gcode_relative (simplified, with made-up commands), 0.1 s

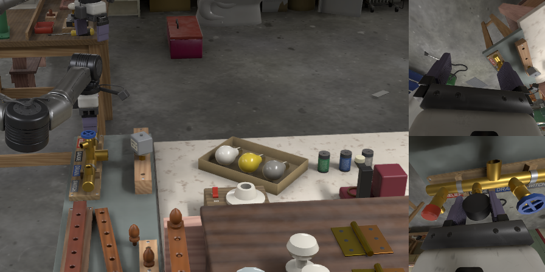R 444 -166 115, 0 0 -100, 4 -100 0, 46. L 445 150 283, 0 -2 -100, 67 -74 2, 94. Base. Camera 588 -1935 927, 9 90 -44, 100 -10 0

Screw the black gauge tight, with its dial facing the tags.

T1 G91 G1 X0.0 Y0.0 Z0.0 A0.0 B0.0 C-0.3 S60.1
